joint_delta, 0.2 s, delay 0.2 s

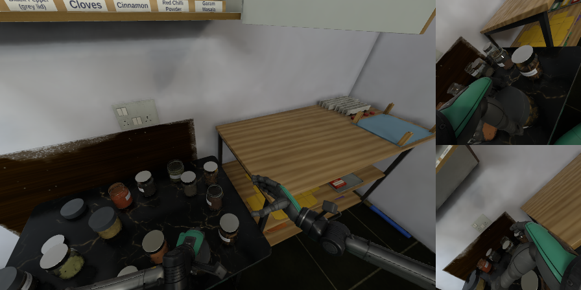R joints 11 65 -50 112 54 16 79, 425 -114 957, 17 97 -16, 98 -17 1, 96, tips 15 -19 119, 21 113 120, 4 114 121, -12 114 117, -28 111 97. L joints 25 42 -77 114 -6 -66 76, 330 69 757, 0 0 -100, -99 13 0, 86, tips 16 5 125, 21 -95 125, 5 -96 126, -12 -91 122, -28 -90 109. Torso joints 334. Base. Head 0 36. Camera 108 0 1404, 79 0 -62, 0 -100 0

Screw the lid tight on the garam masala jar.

R499500500500500500499500t500500500i500500500m500500500r500501500l500500500 L495495498486491510504485t501457500i498532498m501517498r501506500l500500500 B500500500
